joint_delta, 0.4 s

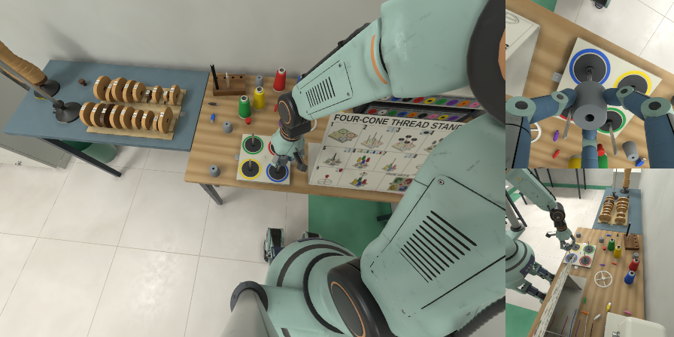R joints -24 13 131 -7 29 -55, 307 147 160, 0 0 -100, 8 100 0, 33, tips 0 -25 146, 21 12 146, -21 12 146. Torso joints 267. Base. Camera 29 216 740, 36 4 -93, 11 -99 0

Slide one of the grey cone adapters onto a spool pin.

R503533502491465507485t500510496i487493494m513493494
